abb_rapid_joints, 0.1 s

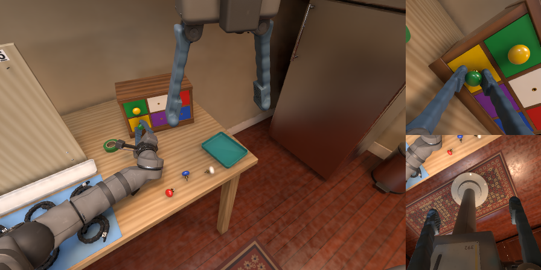R joints 127 33 -81 114 -94 127 -139, 327 -94 1255, 0 0 -100, 5 -100 0, 124. L joints 47 16 -73 73 -17 -72 -16, 762 99 871, 98 14 -13, 18 -66 73, 23. Camera 100 -18 1430, 70 -16 -70, -22 -98 0
T_ROB_R: MoveAbsJ [127.3,33.0,-80.9,114.3,-93.6,127.1,-139.5], vmax, fine, tool0;
T_ROB_R: g_MoveTo 124.0;
T_ROB_L: MoveAbsJ [46.6,16.2,-72.9,73.3,-17.2,-72.2,-16.4], vmax, fine, tool0;
T_ROB_L: g_MoveTo 23.4;

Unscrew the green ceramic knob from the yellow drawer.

T_ROB_L: MoveAbsJ [41.5,13.8,-63.5,73.1,-23.4,-67.8,8.7], vmax, fine, tool0;
T_ROB_L: g_MoveTo 18.2;
